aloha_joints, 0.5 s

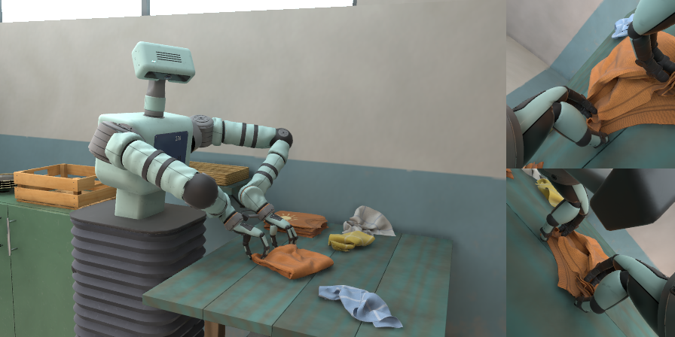R joints 78 20 -100 112 52 -112 153, 396 39 817, 22 3 -97, 97 9 22, 27, tips 13 16 104, 18 56 105, 3 55 105. L joints 82 53 -113 125 34 -89 149, 442 154 819, 21 0 -98, -98 0 -21, 34, tips 12 -9 105, 18 -56 106, 3 -57 105. Torso joints 246. Base. Camera 946 -1254 1324, -40 90 -16, 91 41 3
[1.438, 0.917, -1.968, 2.174, 0.593, -1.549, 2.595, 0.43, 0.012, -0.009, 0.105, 0.018, -0.056, 0.106, 0.003, -0.057, 0.105, 1.363, 0.345, -1.739, 1.946, 0.909, -1.956, 2.670, 0.33, 0.013, 0.016, 0.104, 0.018, 0.056, 0.105, 0.003, 0.055, 0.105, 0.246, 0.000, 0.000, 0.000]

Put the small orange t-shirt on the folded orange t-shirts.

[1.433, 0.907, -1.967, 2.141, 0.576, -1.530, 2.587, 0.20, 0.013, -0.016, 0.105, 0.018, -0.044, 0.106, 0.003, -0.047, 0.105, 1.366, 0.343, -1.742, 1.918, 0.891, -1.924, 2.649, 0.14, 0.012, 0.024, 0.104, 0.018, 0.047, 0.105, 0.003, 0.046, 0.105, 0.245, 0.000, 0.000, 0.000]
